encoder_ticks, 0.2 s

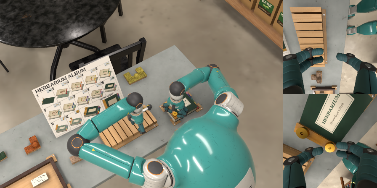R joints 66 51 -37 144 -99 116 72, 304 -155 53, -1 -1 -100, -92 -39 1, 30, tips 0 -24 130, 12 22 131, -12 23 131. L joints 111 55 -64 129 -77 94 -96, 346 74 154, -1 0 -100, -97 26 1, 30, tips 0 24 130, 12 -23 130, -12 -23 131. Torso joints 410. Base. Camera -264 577 1620, 42 -37 -83, -69 -72 -3
2799,2633,1622,3685,917,3368,2866,30,0,-24,130,12,22,131,-12,23,131,3306,2673,1320,3513,1170,3119,961,30,0,24,130,12,-23,130,-12,-23,131,410,0,0,2048

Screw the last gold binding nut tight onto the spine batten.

2801,2633,1621,3684,918,3367,2867,30,0,-24,129,12,23,131,-12,23,131,3306,2673,1320,3513,1171,3119,961,30,0,24,130,12,-23,130,-12,-23,131,410,0,0,2048
